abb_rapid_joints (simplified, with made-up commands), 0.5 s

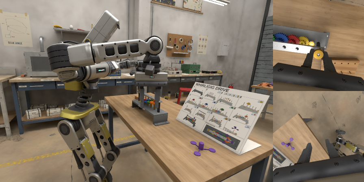R joints 110 51 -99 80 -79 99 -83, 500 -322 246, 0 0 -100, -93 -37 0, 43. L joints 127 83 -119 135 -81 93 -91, 293 304 170, 0 0 -100, -61 80 0, 29. Torso joints 404. Base. Camera 592 -812 407, -27 94 -22, 96 29 2
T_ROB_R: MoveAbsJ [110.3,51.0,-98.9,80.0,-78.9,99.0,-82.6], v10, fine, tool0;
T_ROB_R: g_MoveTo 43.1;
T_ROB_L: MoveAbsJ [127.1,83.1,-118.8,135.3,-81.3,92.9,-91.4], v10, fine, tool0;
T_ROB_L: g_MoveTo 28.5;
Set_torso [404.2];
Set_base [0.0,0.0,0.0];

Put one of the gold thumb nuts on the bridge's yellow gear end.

T_ROB_L: MoveAbsJ [125.1,83.5,-116.9,135.6,-81.9,93.0,-147.1], v20, fine, tool0;
T_ROB_L: g_MoveTo 18.6;
